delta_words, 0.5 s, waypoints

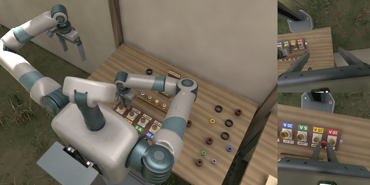R -128 1198 738, 0 100 -1, -82 1 57, 24. L -401 913 915, 0 100 0, -83 0 56, 128. Base. Camera 1292, -4 82 57, 100 4 0

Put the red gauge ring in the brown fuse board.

R left 37 down 18 away 21 tipaway 1 close 24 L right 0 tipaway 0 B500500500
